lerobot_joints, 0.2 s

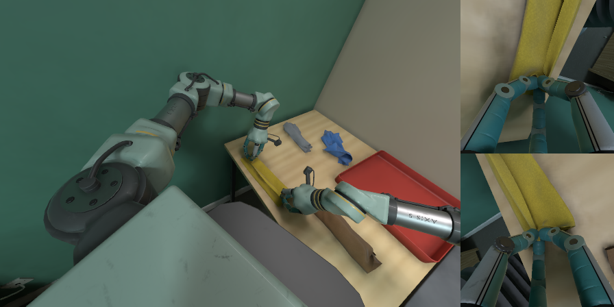R joints 86 23 -115 119 -137 48 1, 401 46 37, 11 51 -85, 16 -86 -49, 2, tips 0 -6 148, 9 6 148, -7 7 148. L joints 86 38 -107 78 -103 101 -143, 482 252 36, -37 -8 -93, -78 -51 36, 1, tips 0 7 146, 3 -3 146, -13 -4 147. Torso joints 361. Base. Camera 86 50 591, 49 41 -77, 64 -77 0
{"right_j1.pos": 85.8, "right_j2.pos": 22.8, "right_j3.pos": -114.6, "right_j4.pos": 118.8, "right_j5.pos": -137.3, "right_j6.pos": 48.0, "right_j7.pos": 0.6, "right_grip.pos": 1, "right_thumb_x.pos": 0.0, "right_thumb_y.pos": -5.7, "right_thumb_z.pos": 148.2, "right_index_x.pos": 8.6, "right_index_y.pos": 6.1, "right_index_z.pos": 147.8, "right_middle_x.pos": -7.3, "right_middle_y.pos": 7.2, "right_middle_z.pos": 147.6, "left_j1.pos": 85.6, "left_j2.pos": 37.6, "left_j3.pos": -107.2, "left_j4.pos": 77.6, "left_j5.pos": -102.9, "left_j6.pos": 100.9, "left_j7.pos": -142.9, "left_grip.pos": 1, "left_thumb_x.pos": 0.0, "left_thumb_y.pos": 7.2, "left_thumb_z.pos": 145.8, "left_index_x.pos": 3.3, "left_index_y.pos": -3.0, "left_index_z.pos": 146.4, "left_middle_x.pos": -13.1, "left_middle_y.pos": -4.1, "left_middle_z.pos": 146.6, "t1.pos": 361.4, "forward.pos": 0.0, "left.pos": 0.0, "turn_left.pos": 0.0}

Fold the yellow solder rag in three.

{"right_j1.pos": 85.7, "right_j2.pos": 22.1, "right_j3.pos": -115.0, "right_j4.pos": 118.3, "right_j5.pos": -136.8, "right_j6.pos": 48.6, "right_j7.pos": 0.4, "right_grip.pos": 0, "right_thumb_x.pos": 0.0, "right_thumb_y.pos": 7.9, "right_thumb_z.pos": 141.2, "right_index_x.pos": -6.0, "right_index_y.pos": -3.2, "right_index_z.pos": 138.8, "right_middle_x.pos": 7.1, "right_middle_y.pos": -4.1, "right_middle_z.pos": 137.9, "left_j1.pos": 85.2, "left_j2.pos": 38.8, "left_j3.pos": -106.8, "left_j4.pos": 80.1, "left_j5.pos": -104.2, "left_j6.pos": 98.6, "left_j7.pos": -140.9, "left_grip.pos": 0, "left_thumb_x.pos": 0.0, "left_thumb_y.pos": -2.2, "left_thumb_z.pos": 140.7, "left_index_x.pos": -8.8, "left_index_y.pos": 5.3, "left_index_z.pos": 137.9, "left_middle_x.pos": 0.9, "left_middle_y.pos": 0.5, "left_middle_z.pos": 139.5, "t1.pos": 361.4, "forward.pos": 0.0, "left.pos": 0.0, "turn_left.pos": 0.0}
